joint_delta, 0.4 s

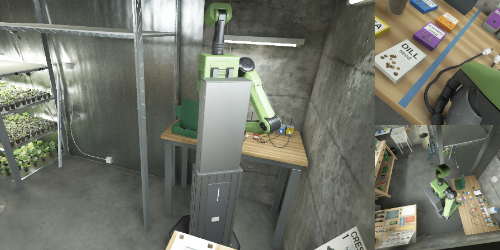R joints -41 18 111 -44 40, 213 -253 882, -12 14 -98, 91 -39 -17, 0, tips 18 38 107, 20 52 109, 6 45 63, -10 43 56. Torso joints 936. Base. Camera -1126 422 1688, 89 -21 -40, -21 -98 4

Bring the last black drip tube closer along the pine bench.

R498501503499501508t500491500i499513500m500501509r500497508 B500500500
